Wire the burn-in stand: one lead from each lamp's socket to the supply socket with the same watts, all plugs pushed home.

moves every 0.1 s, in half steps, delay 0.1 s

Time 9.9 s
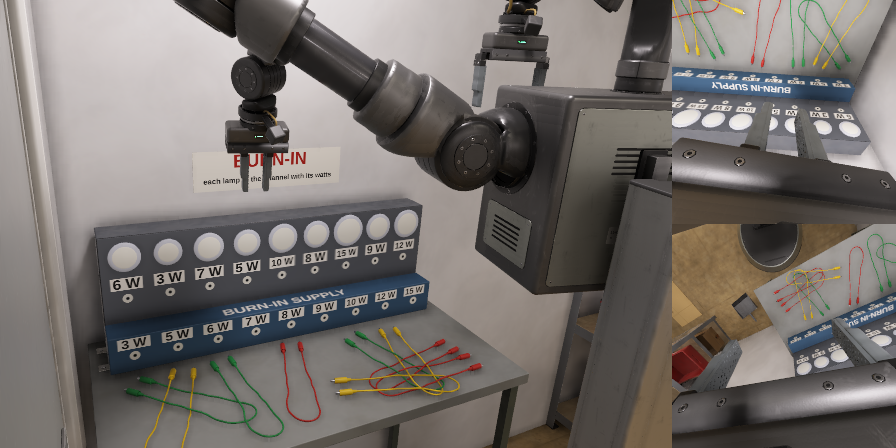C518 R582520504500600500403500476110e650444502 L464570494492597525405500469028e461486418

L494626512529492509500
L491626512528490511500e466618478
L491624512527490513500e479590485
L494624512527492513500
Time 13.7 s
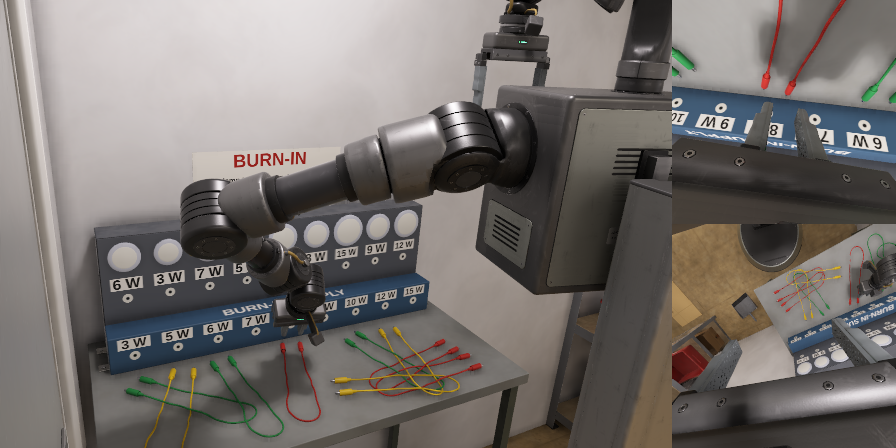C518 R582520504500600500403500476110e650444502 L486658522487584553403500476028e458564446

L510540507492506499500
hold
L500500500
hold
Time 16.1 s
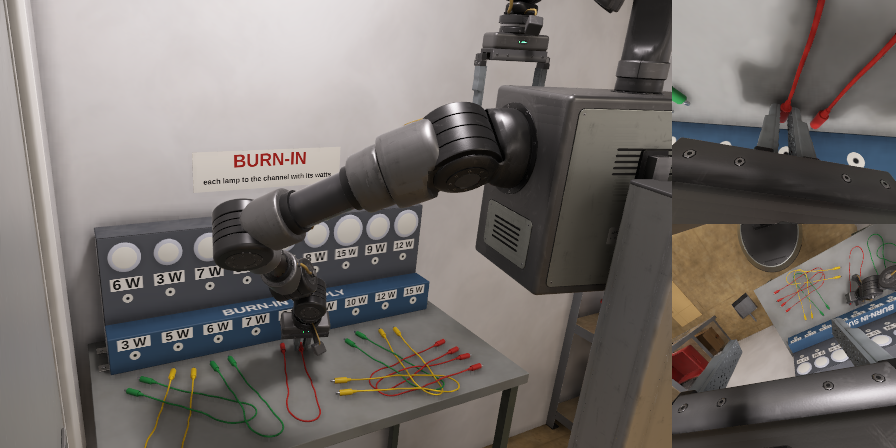C518 R582520504500600500403500476110e650444502 L487674531490586549402500480011e464573454

L476446468500490500500
L447452445500478500500e467452452
L421474439500470500500e473458453
L404490457502466499500
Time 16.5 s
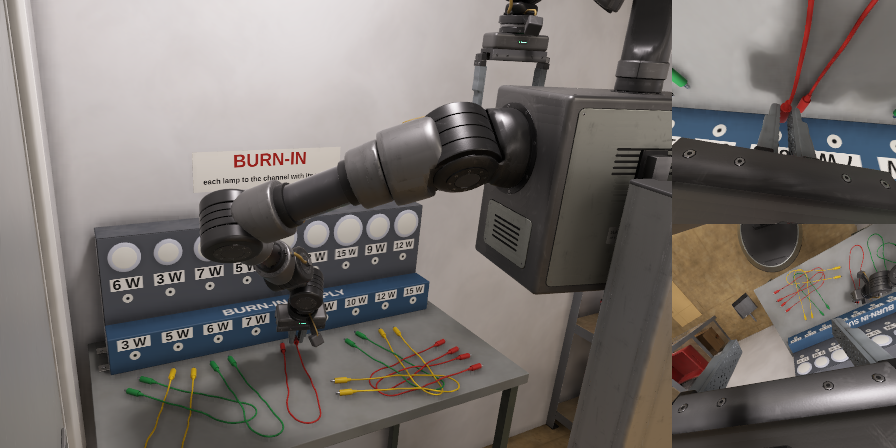C518 R582520504500600500403500476110e650444502 L482665525486587548404500473011e460567449

L411502491500472500500
L435506526500482500500
L466506538
L486502525
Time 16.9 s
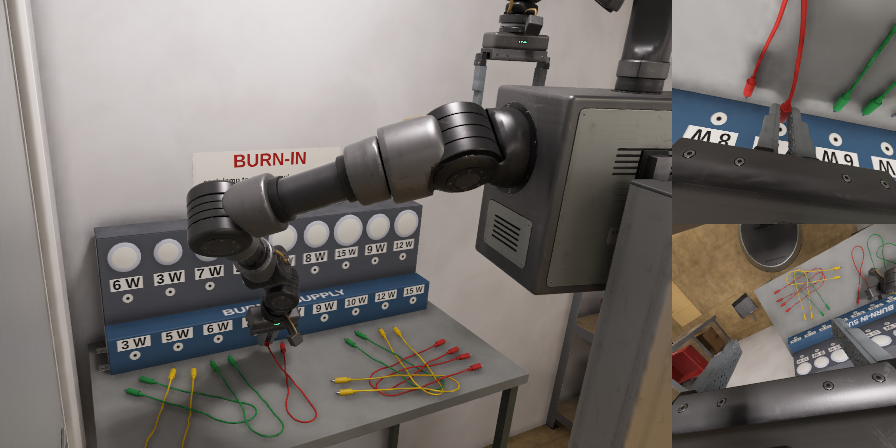C518 R582520504500600500403500476110e650444502 L464665523478586545411500455011e458564446

L499500508
hold
hold
L495500506
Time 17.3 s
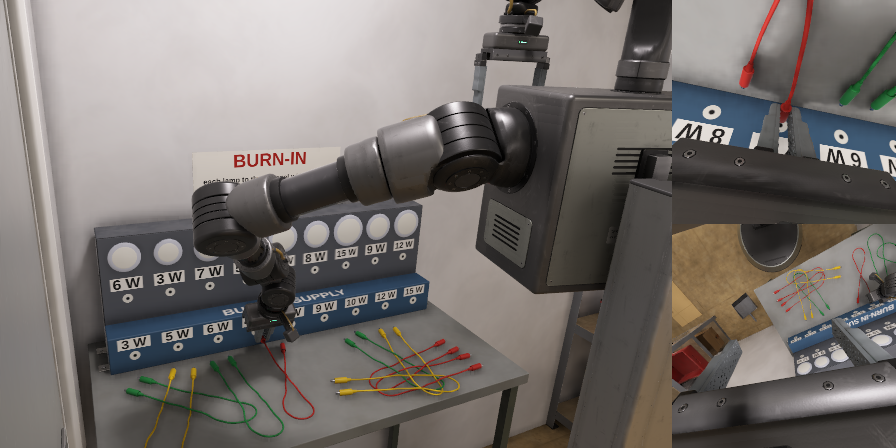C518 R582520504500600500403500476110e650444502 L463665525477586545411500455011e459565447

L490500517
L488500524
L488500524
L489498526501498502500
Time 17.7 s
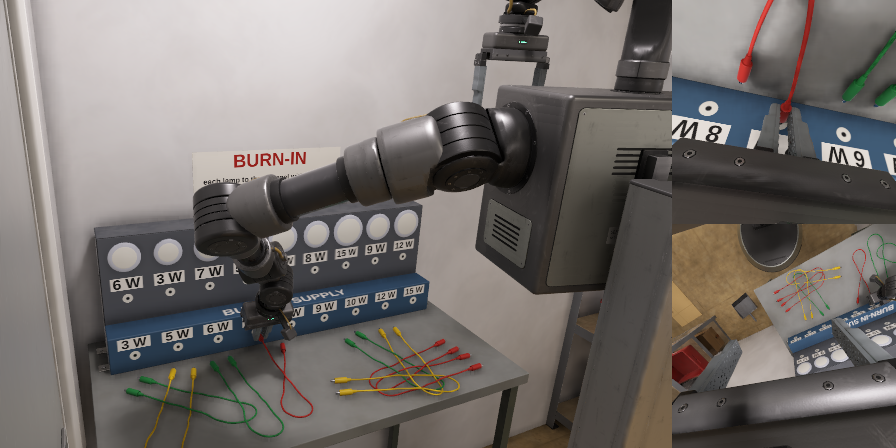C518 R582520504500600500403500476110e650444502 L461665528477586545411500455011e459565450

L489498526504498502500
L488498524
hold
L489498523
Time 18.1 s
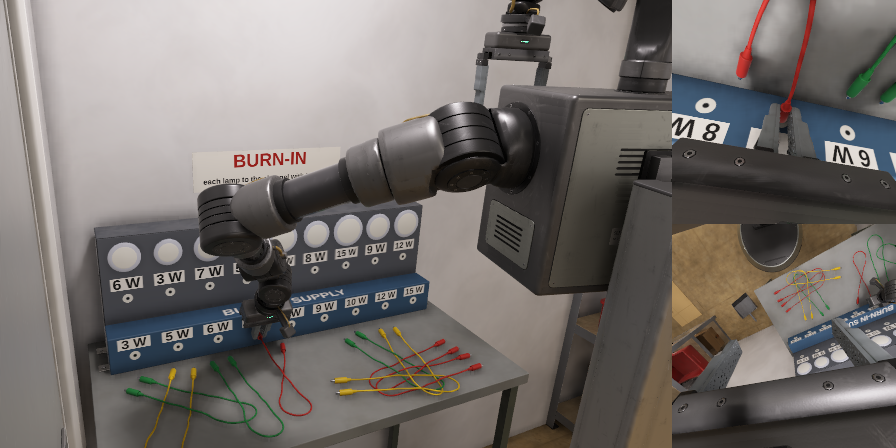C518 R583519503500600500403500476110e650444502 L461665529477587544411500455011e460566451

hold
hold
hold
L490498517
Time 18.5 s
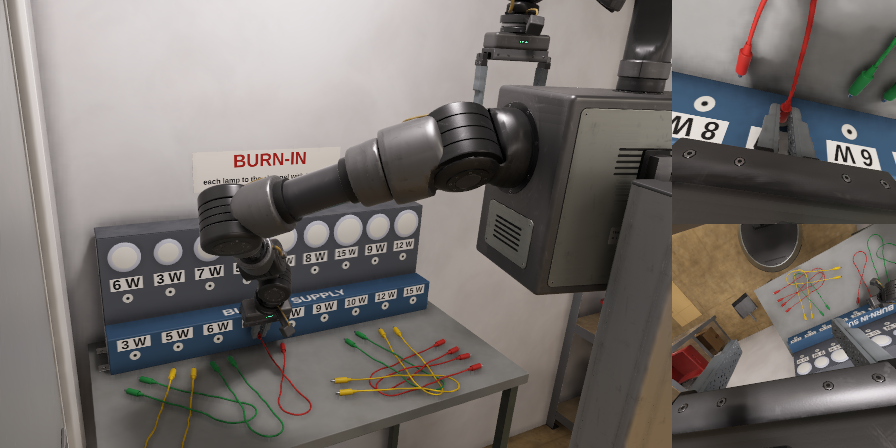C518 R582520503500600500403500476110e650444502 L460665530477587544411500454011e460566451

L490498520
hold
hold
hold
L494498509504500502500
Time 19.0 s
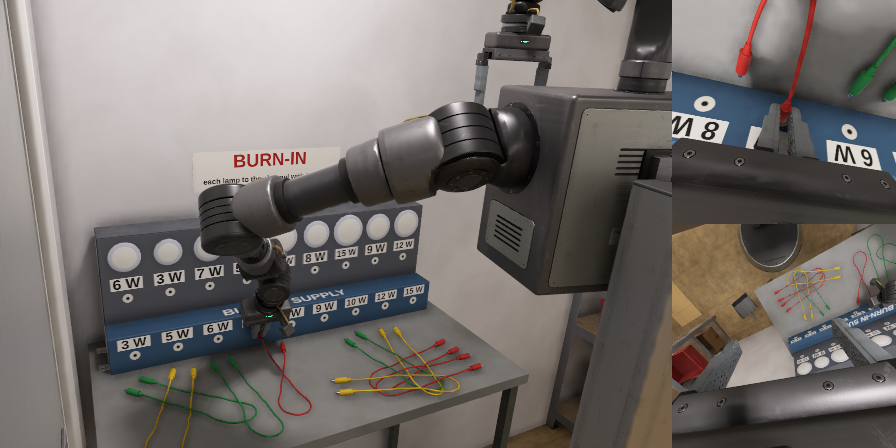C518 R583520503500600500403500476110e650444502 L460665530477587544411500455011e460566451

L499498498501500502500
L500498497500500500500
hold
hold
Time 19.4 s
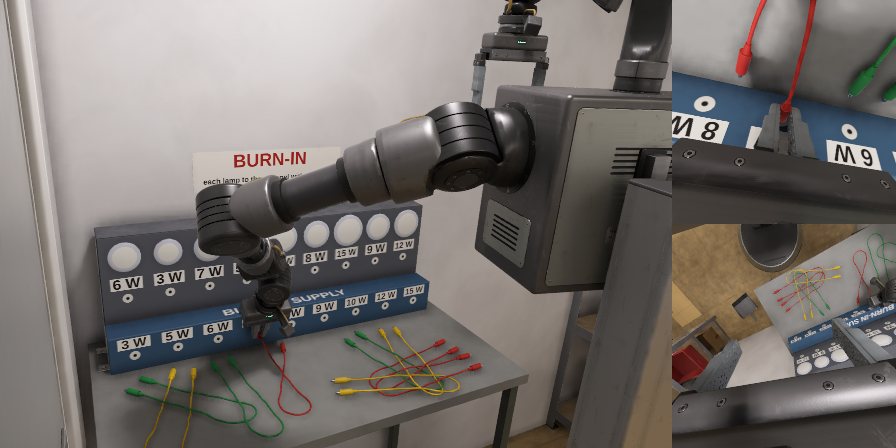C518 R582520504500600500403500477110e650444502 L460665530477587544411500455011e460566451

L502498499
hold
L502498499500500500517
hold
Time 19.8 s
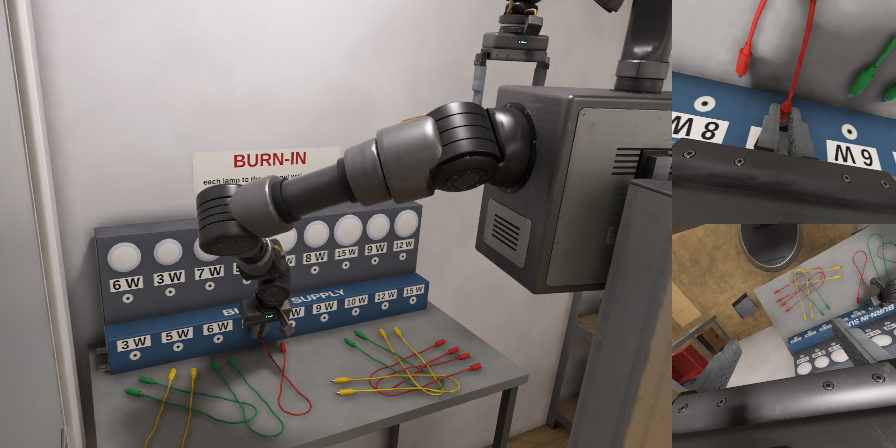C518 R582520504500600500403500476110e650444502 L460665530477587544411500455011e460566451

hold
hold
hold
hold
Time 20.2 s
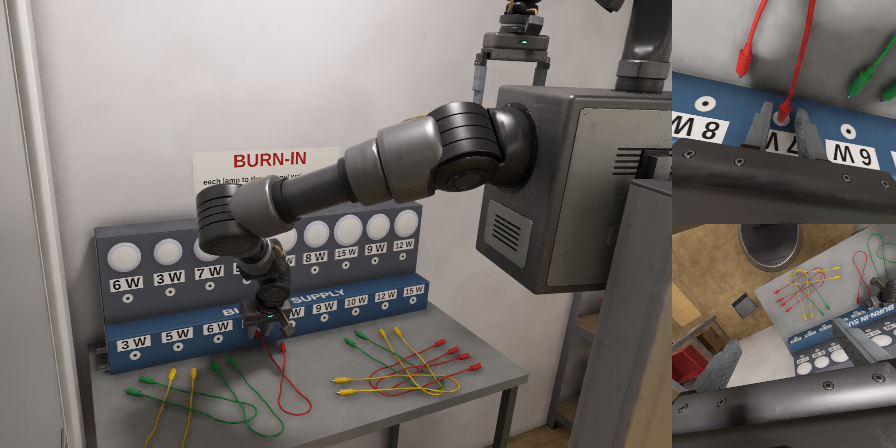C518 R582520504500600500403500476110e650444502 L460665530477587544411500455028e460566450

L502490493
L506472481e485474483
L501462457500498500500
L485466429500494500500
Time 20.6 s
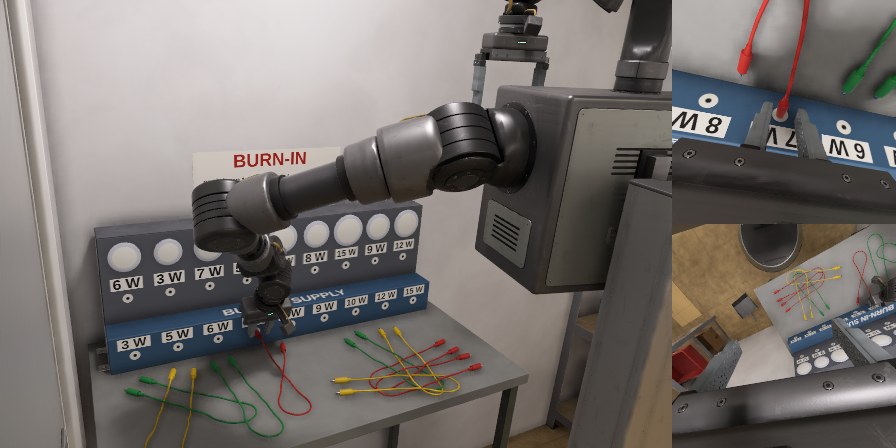C518 R582520504500600500403500476110e650444502 L461662527477587544411500454028e458564449

L469484411500490500500
L457504408502488499500
L461522427502490499500
L472536456500494500500
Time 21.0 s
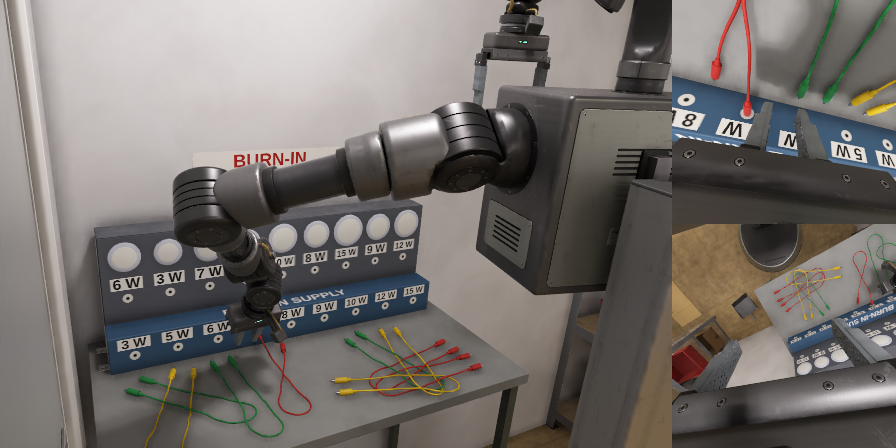C518 R582520504500600500403500476110e650444502 L454660510474587543414500448028e455557437

L487534482
hold
hold
hold
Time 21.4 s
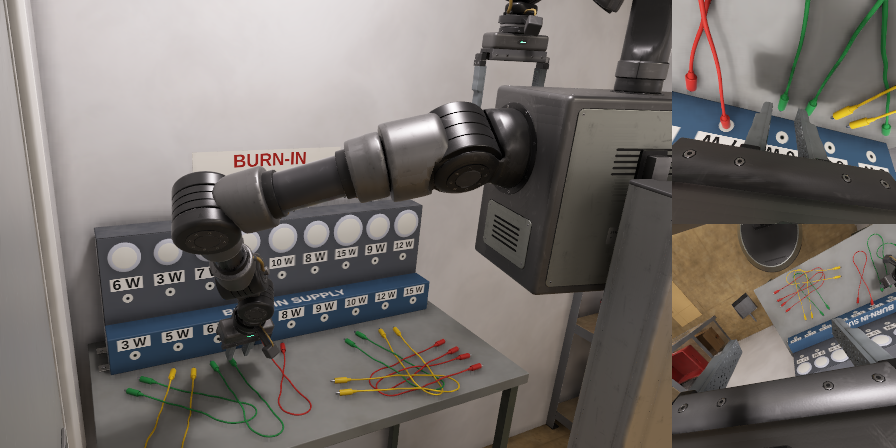C518 R582520504500600500403500476110e650444502 L452665507474587542415500447028e455558434

hold
L489520513
L482538526
L482546533500498500500
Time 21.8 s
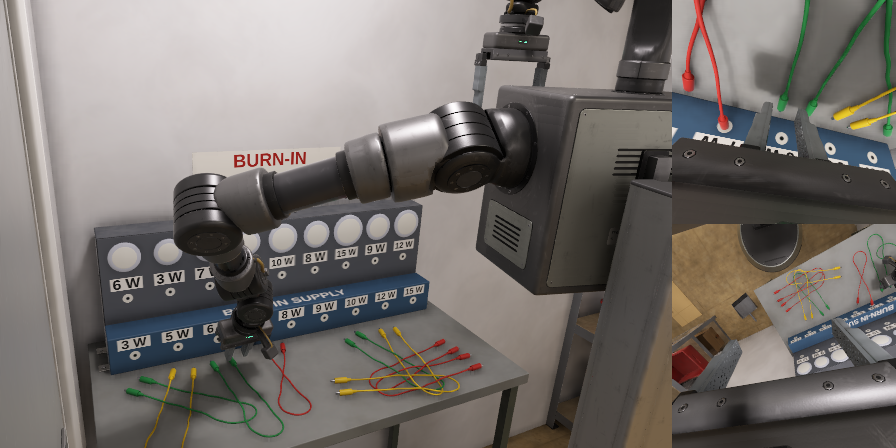C518 R582520504500600500403500476110e650444502 L450667508474587542415500447028e455559435

L484538529
L490524517
hold
hold
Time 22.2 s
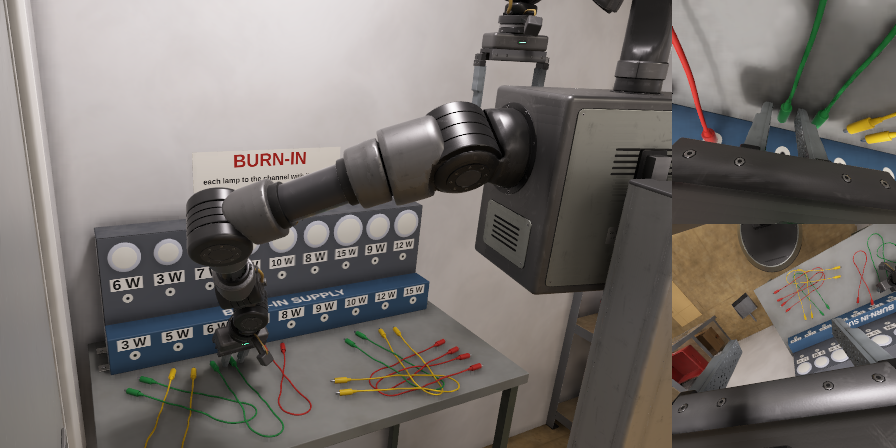C518 R582520504500600500403500476110e650444502 L448674513473587542416500446028e458566441

hold
hold
L500500500500500500472
hold
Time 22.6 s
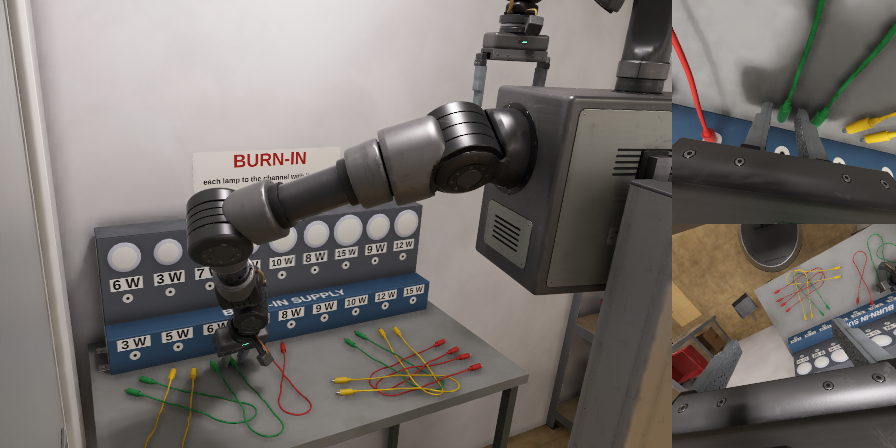C518 R582520504500600500403500476110e650444502 L448674513473587542416500446028e458566441

hold
hold
hold
hold
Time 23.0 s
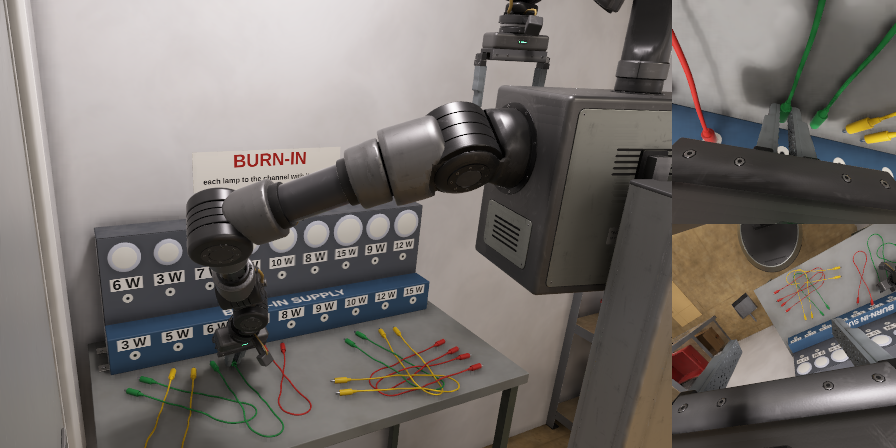C518 R582520504500600500403500476110e650444502 L448674512473587542416500446012e458566441

L502484499
L505458494e486466488
L512428493500502500500e478446477
L522406493500504500500e476436471
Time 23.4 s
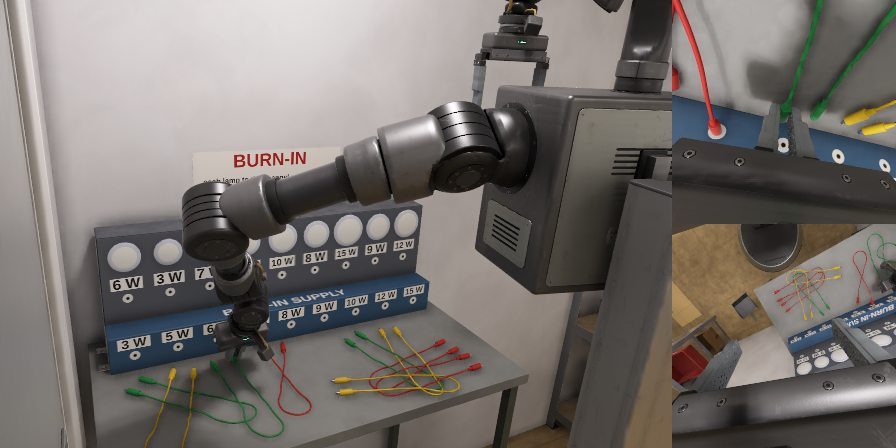C518 R582520504500600500403500476110e650444502 L449666512473587542415500447012e456560438

L535396507500506500500
L542398524500506500500
L543412548500508500500
L539428570500508500500
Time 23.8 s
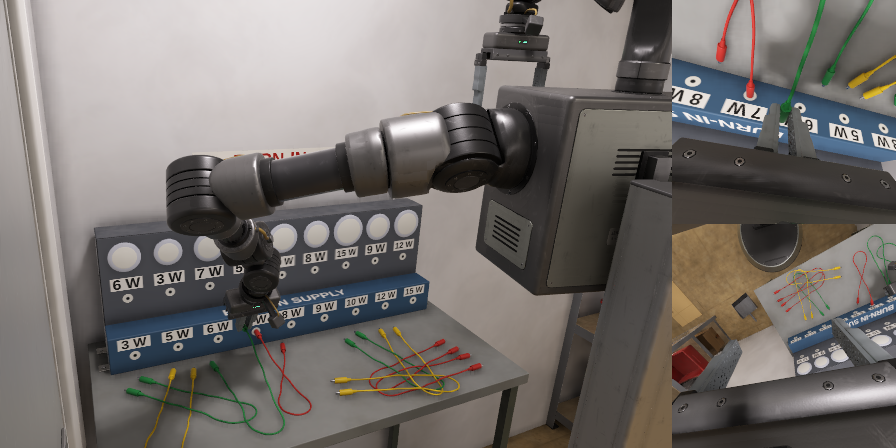C518 R582520504500600500403500476110e650444502 L455649514475586544414500450012e453552435

L525446591500506500500
L502466600500504500500
L483482595499504498500
L474492579
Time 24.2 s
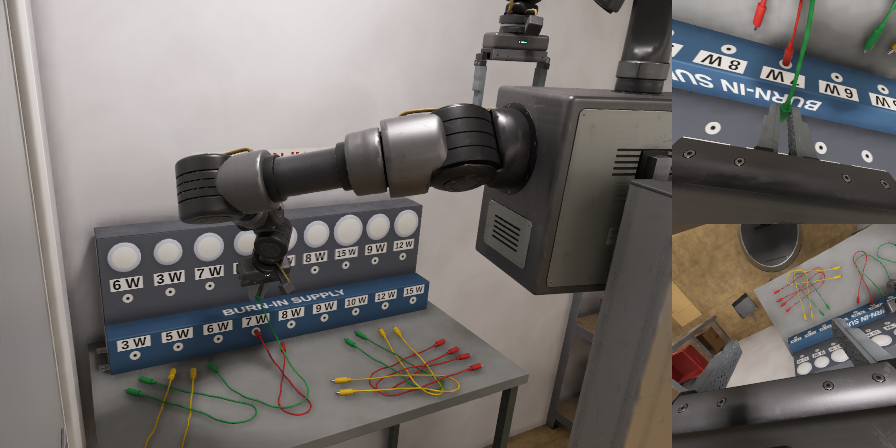C518 R582520504500600500403500476110e650444502 L458639534477587545411500454012e455553448

L477496549
L488498524501500502500
hold
hold
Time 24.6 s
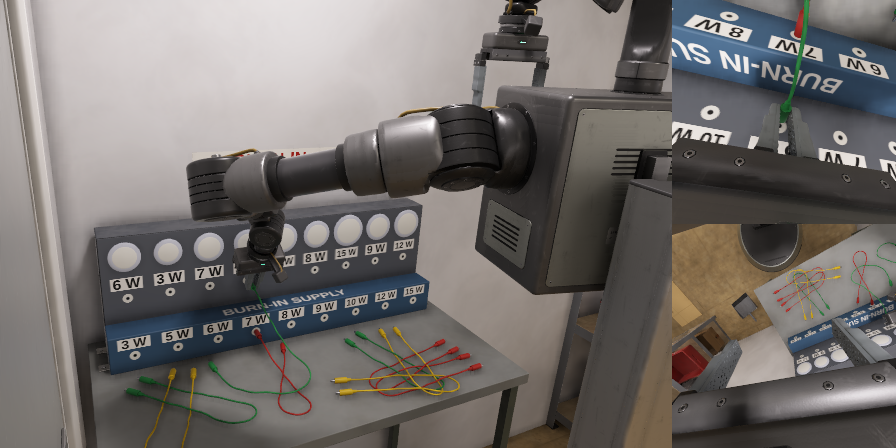C518 R582520504500600500403500476110e650444502 L455638541477587544411500454012e456554453

hold
L497498510e500494507
L491498519e503494518
L488498524
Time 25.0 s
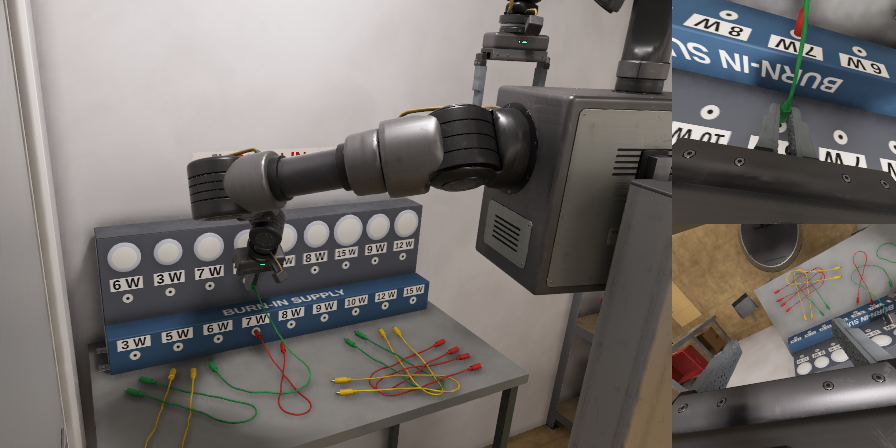C518 R582520504500600500403500476110e650444502 L454638543477586545411500454012e456553455

L489502523
L488500524501500502500
L489500526504500502500
L489500523
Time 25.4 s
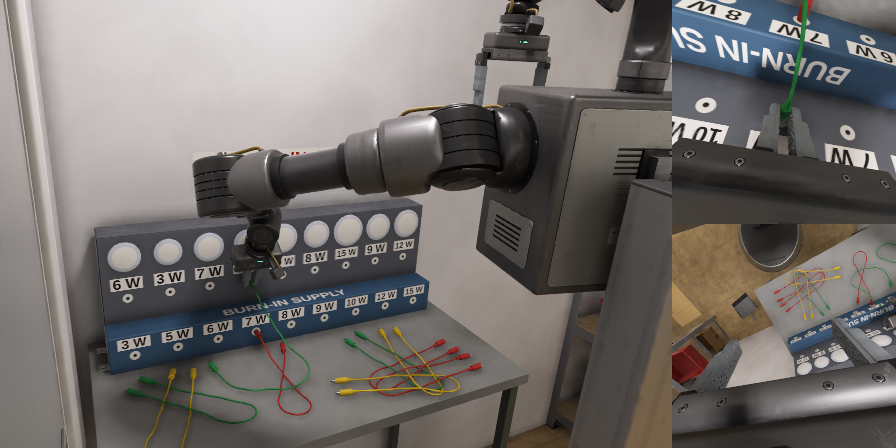C518 R582520503500600500403500476110e650444502 L452638545477587544411500455012e457554457

hold
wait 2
L491498519
L491500522
hold
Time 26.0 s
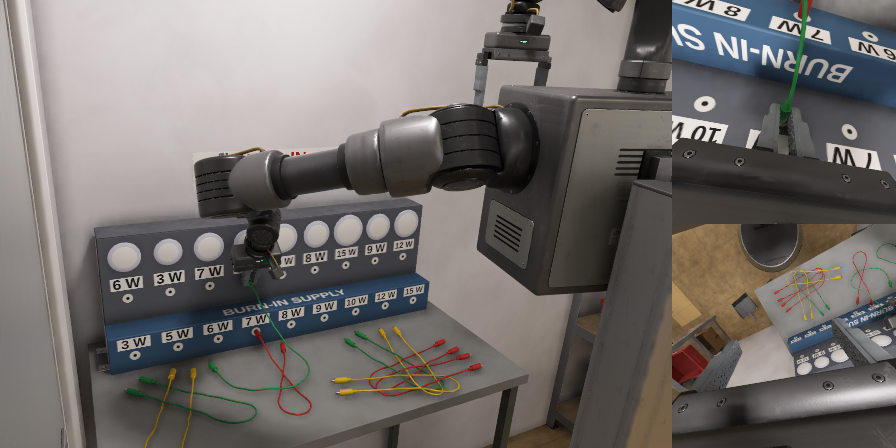C518 R582520503500600500403500476110e650444502 L452638546477587545411500455012e458554458

hold
hold
L494498509503500500500
L499498498501500502500
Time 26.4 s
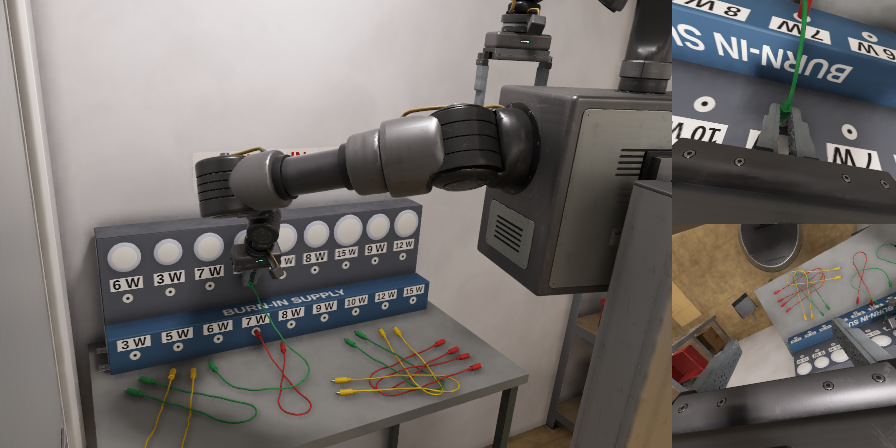C518 R583519503500600500403500476110e650444502 L452638546477587544411499455012e458554459

L500498497
hold
hold
hold
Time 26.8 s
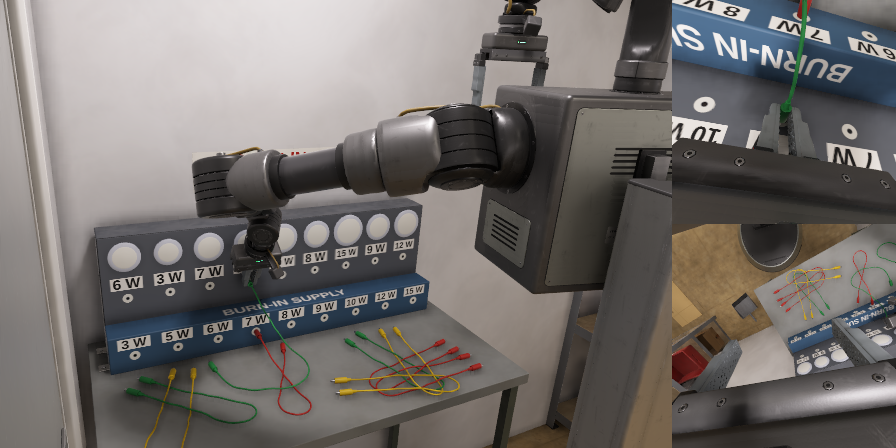C518 R582520504500600500403500477110e650444502 L452638546477587544411499455012e457554458

hold
L500500500
hold
hold
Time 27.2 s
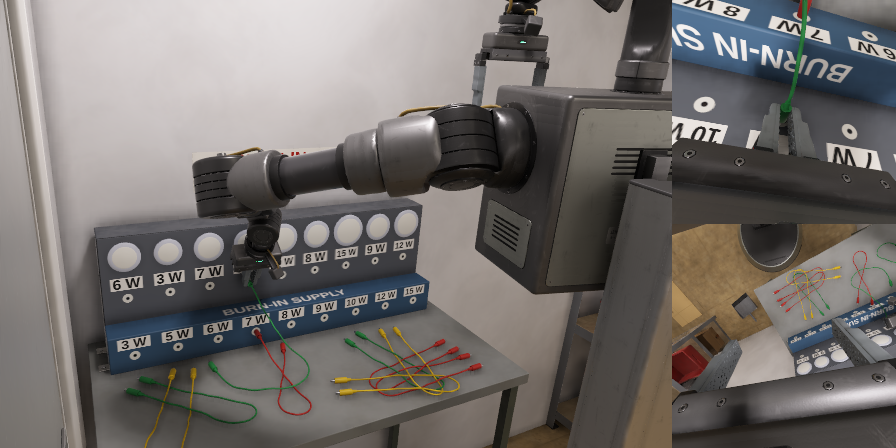C518 R582520504500600500403500476110e650444502 L452638546477586545411499455012e457554458

hold
L500500500
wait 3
L500500500500500500516
hold
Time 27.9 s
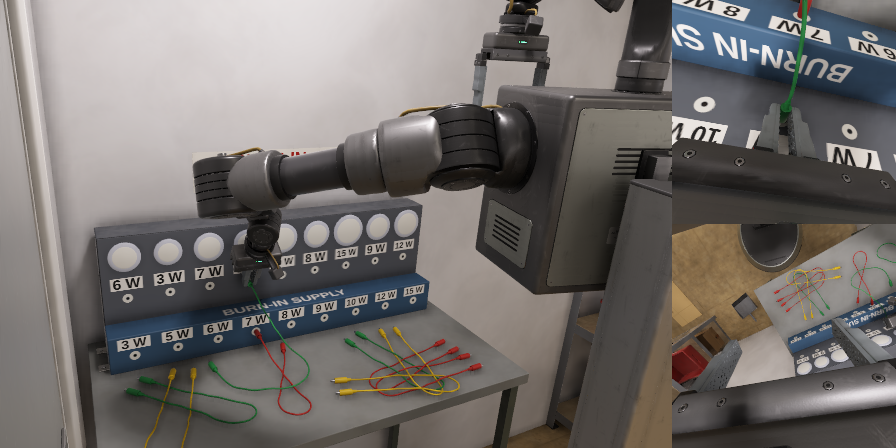C518 R582520504500600500403500476110e650444502 L452638546477586545411499455012e457554458

hold
hold
L504494495
L512474476500498500500
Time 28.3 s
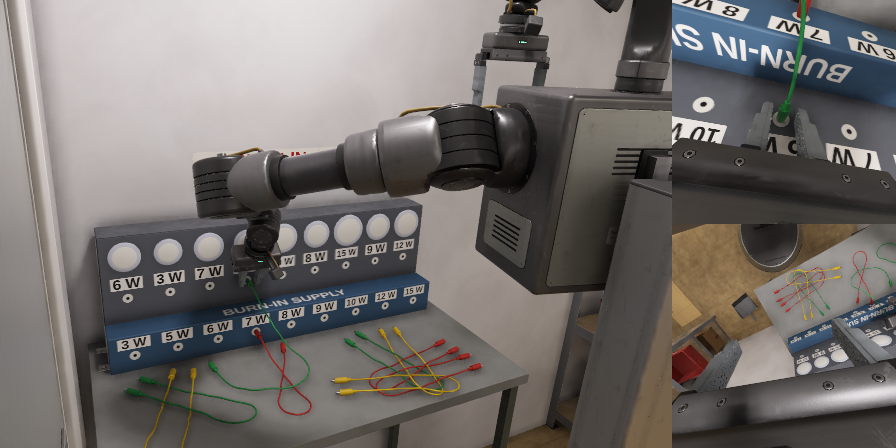C518 R582520504500600500403500476110e650444502 L452639546477586545411499455028e457554457

L524456452499494498500
L538462417499486498500
L538482393500476500500
L503510383500468500500
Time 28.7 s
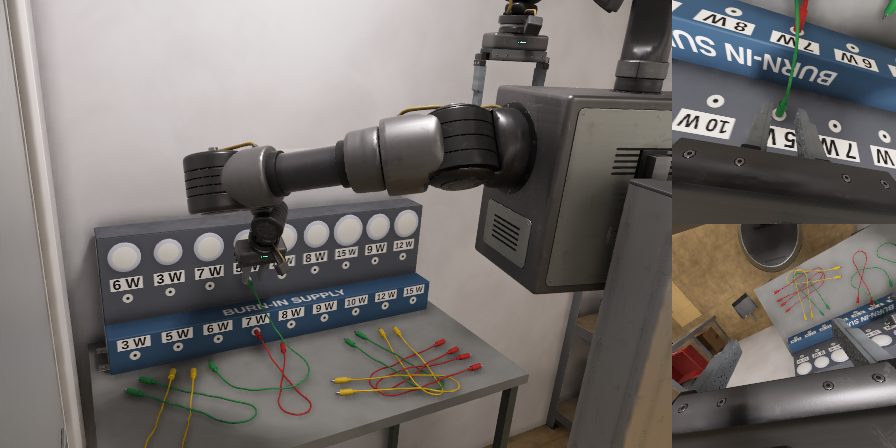C518 R582520504500600500403500476110e650444502 L456632537475587543413500451028e455550451

L460532388500462500500
L423546403499458498500
L406548416500456500500
L397546424500456500500
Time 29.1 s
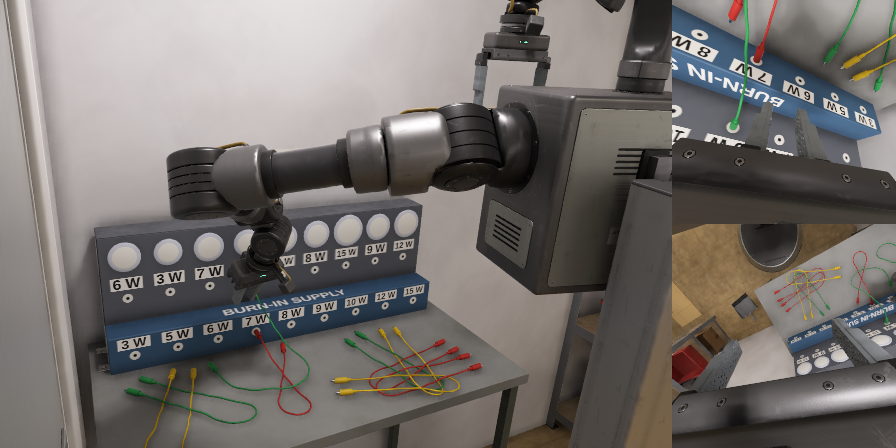C518 R582520504500600500403500476110e650444502 L448638513464587535431500428028e452548436

L395546426500456500500e499496481
L398546429500458500500
L398550429500460500500
L406560433500464500500
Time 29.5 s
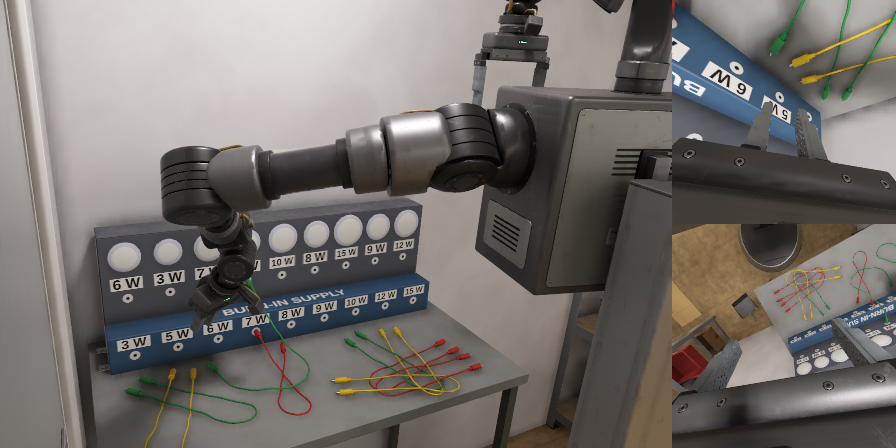C518 R582520504500600500403500476110e650444502 L430647500456587524452500412028e452548433

L420568445500470500500
L445572466501480502500
L472564486501488502500
L493540498
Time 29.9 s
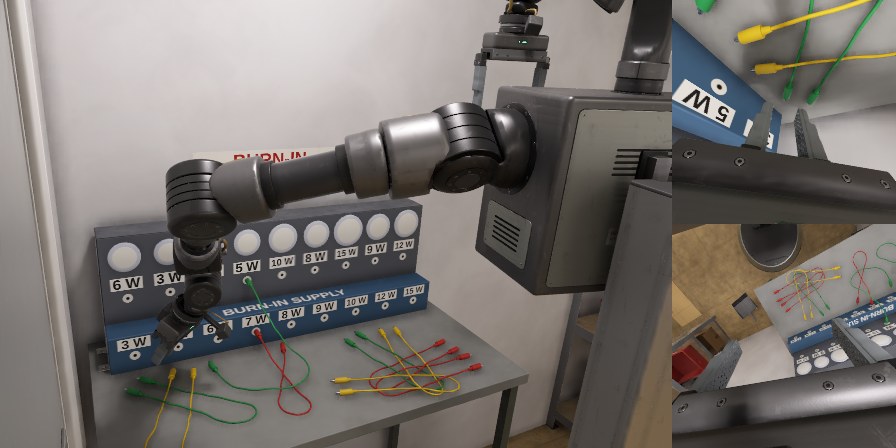C518 R582520504500600500403500476110e650444502 L413662489452587514473500404028e454556436

hold
hold
hold
hold
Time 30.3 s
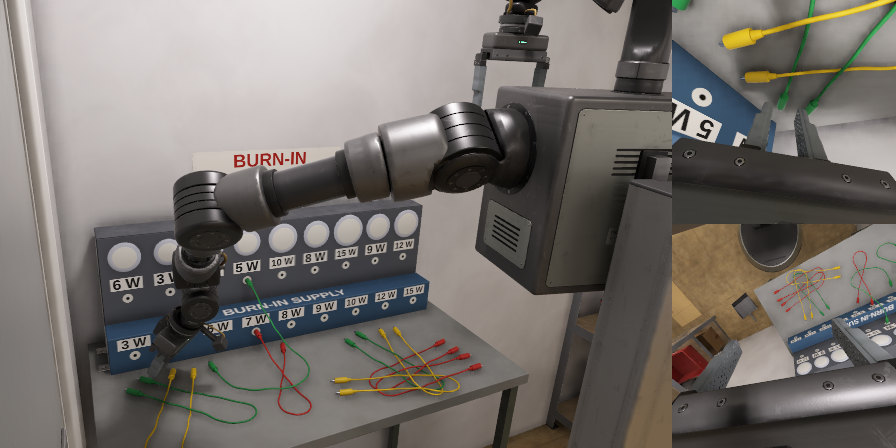C518 R582520504500600500403500476110e650444502 L412665489452586513474500403028e455558437

hold
L501500502
L502500503
hold
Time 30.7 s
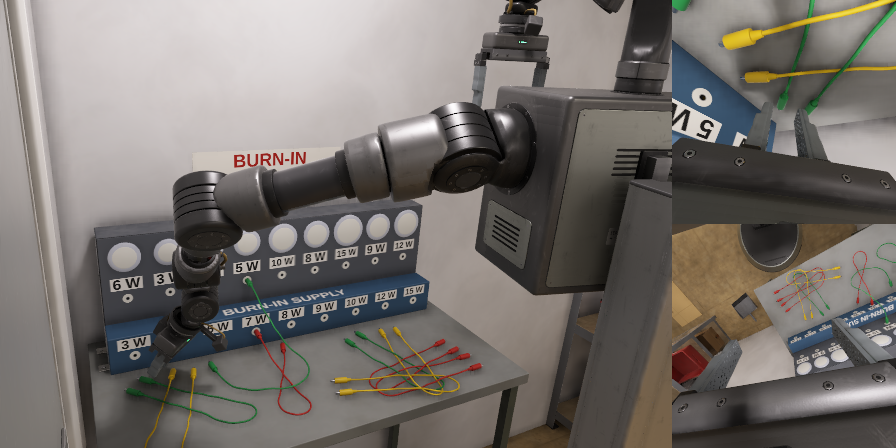C518 R582520504500600500403500476110e650444502 L412665489452586513474500403028e455558437

L501498502
hold
hold
L498504501
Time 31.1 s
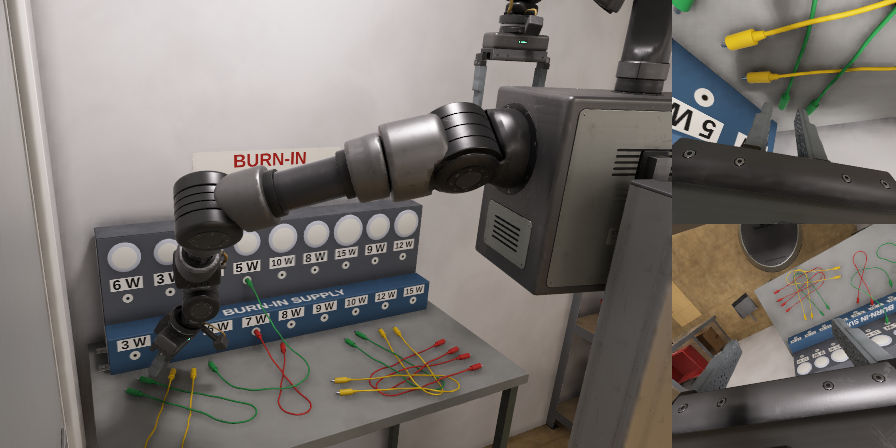C518 R582520504500600500403500476110e650444502 L412665489452586513474500403028e455558437

L485520503
L472538506500502500500
L466542508
L470538510498502501500
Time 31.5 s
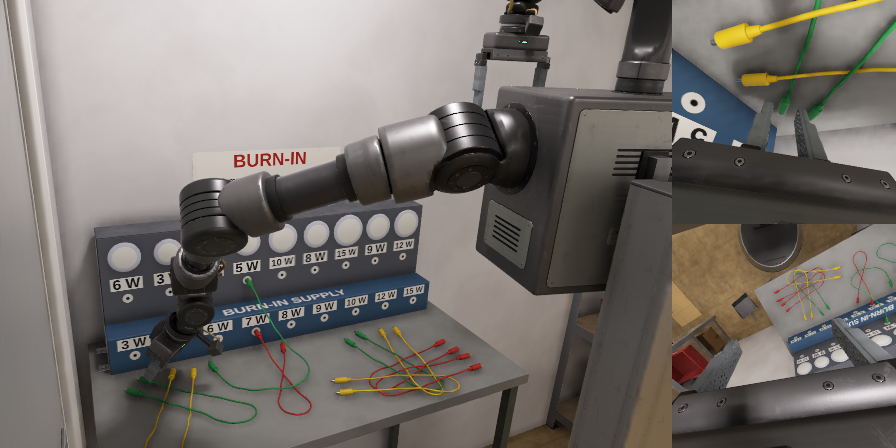C518 R582520504500600500403500476110e650444502 L408671490452587514473500404028e457564441

L482522506
hold
L500498497500500500500
hold
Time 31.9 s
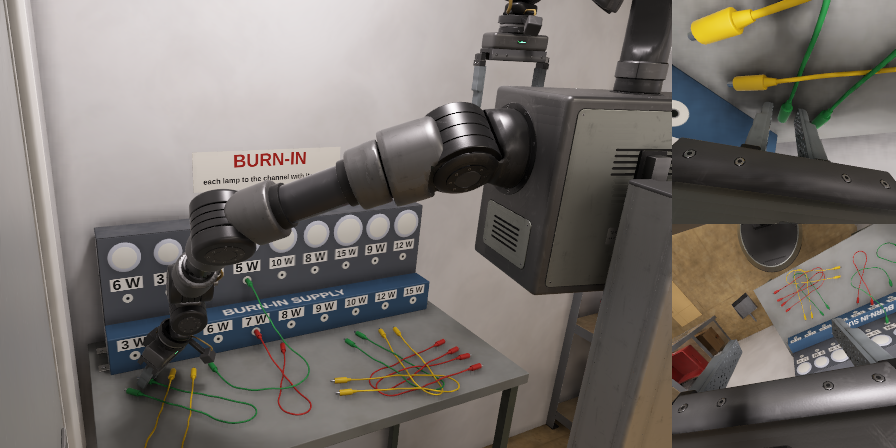C518 R582520504500600500403500476110e650444502 L405674491452586513473500404028e459567444

hold
L501500502500500500472
hold
hold
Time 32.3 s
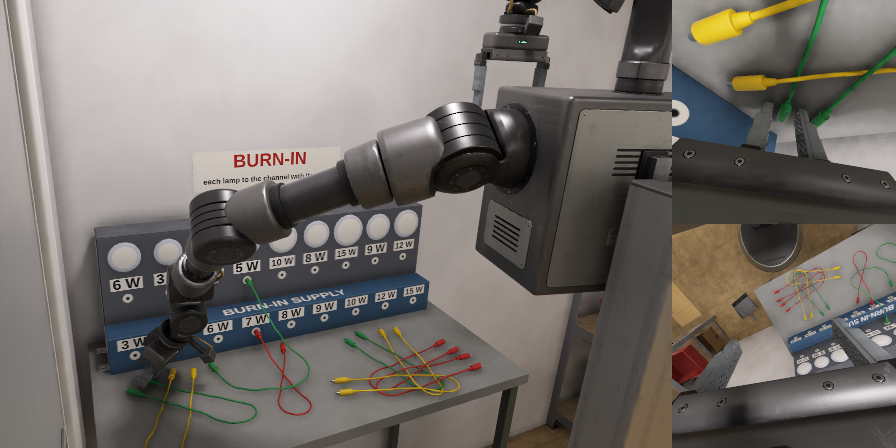C518 R582520504500600500403500476110e650444502 L405674491452587513473500404024e459567444

hold
hold
hold
L500486497500504500500
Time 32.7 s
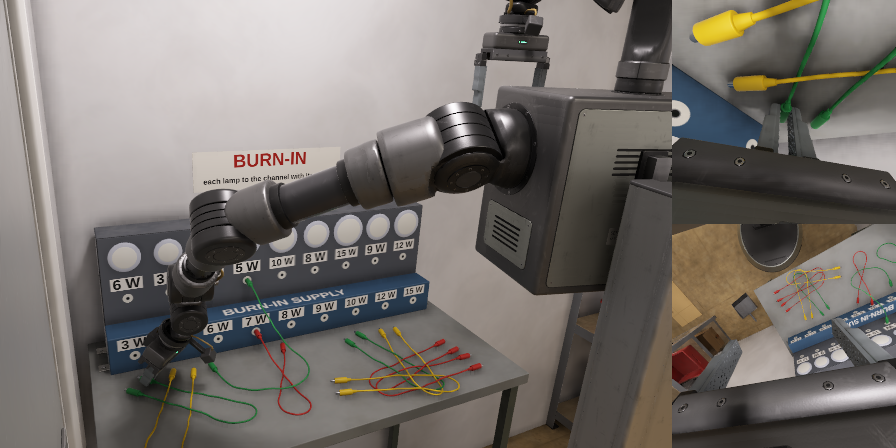C518 R582520504500600500403500476110e650444502 L406674491452587513473500404011e459567444

L501462494500508500500e482460479
L496440495500524500500
L493432500500546500500
L486436508500562500500
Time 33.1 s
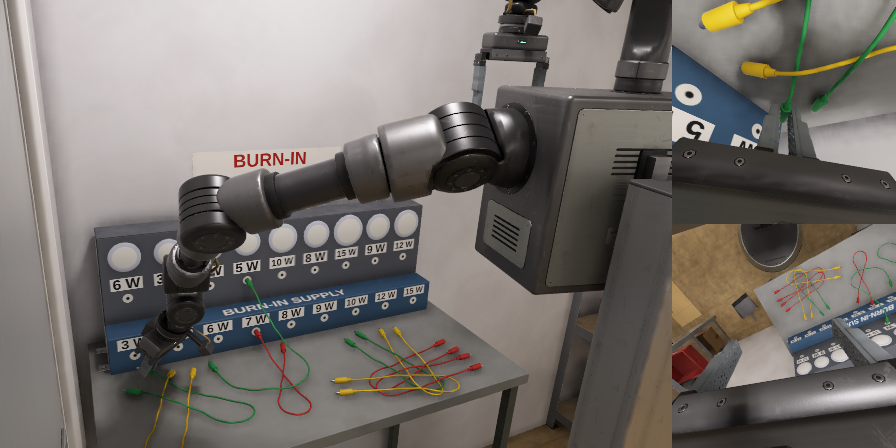C518 R582520504500600500403500476110e650444502 L405664490454587521457499410011e455557437

L481444514502568499500
L479468518502568499500
L475500521500568500500
L480530517500556500500
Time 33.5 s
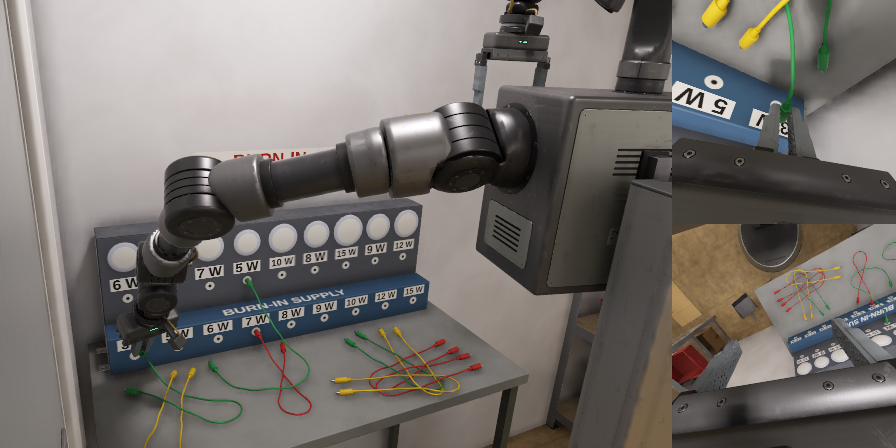C518 R582520504500600500403500476110e650444502 L401657493469587540421500439011e453553433

L488550511500538500500
L498546504500520500500
L501524502
hold
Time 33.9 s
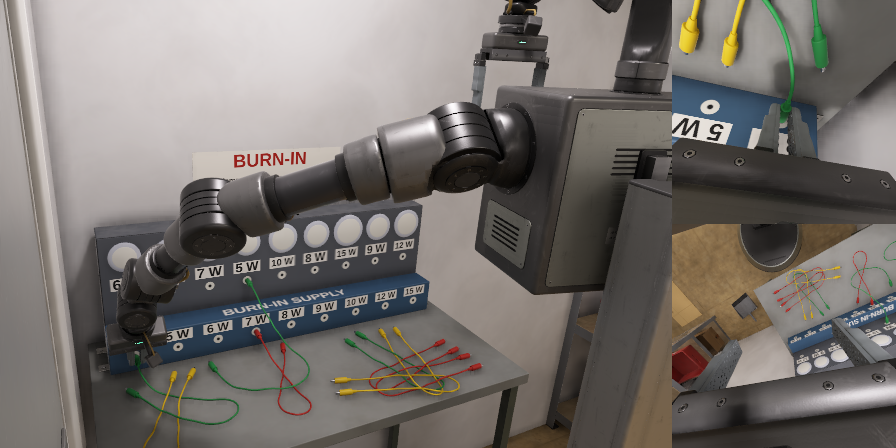C518 R582520504500600500403500476110e650444502 L399666495478587545411500455011e457562440

hold
hold
L500500500
hold
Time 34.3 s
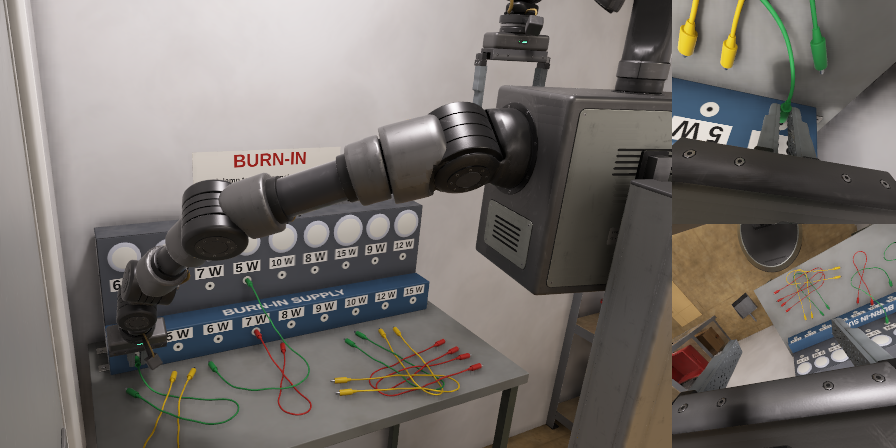C518 R582520504500600500403500476110e650444502 L399665495477587545411500455011e457562440

L500500503
L498500504
L496498508
L493498515
